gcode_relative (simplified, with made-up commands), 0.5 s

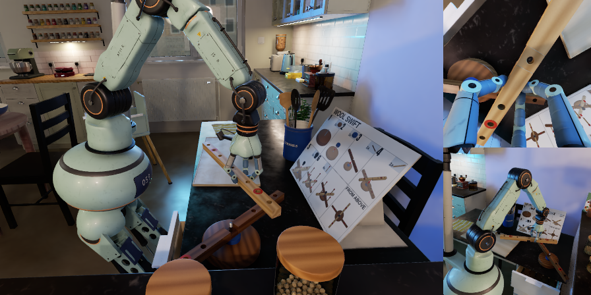R 435 -116 134, -6 5 -100, 86 52 -2, 18, tips 0 -26 146, 7 11 142, -7 11 141. Base. Camera 462 -783 527, -12 91 -40, 99 12 -3

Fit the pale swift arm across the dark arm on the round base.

G91 G1 X20.6 Y-111.8 Z4.2 A-0.1 B0.3 C14.4 S3.6
